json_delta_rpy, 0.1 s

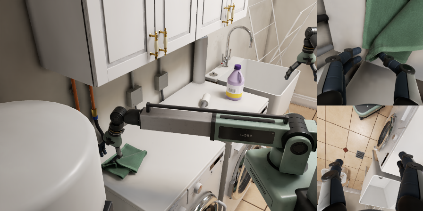R 573 -183 286, 0 0 -100, 37 93 0, 126, tips 0 -75 146, 12 74 147, -12 74 147. L 323 872 75, 10 27 -96, -58 -76 -28, 41, tips 0 30 145, 12 -28 147, -12 -28 147. Camera -710 767 931, 86 -11 -50, -13 -99 -1

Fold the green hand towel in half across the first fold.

{"left": {"position": {"x": -3.5, "y": -25.3, "z": 1.7}, "rotation": {"roll": -1.5, "pitch": -0.1, "yaw": 1.2}}}
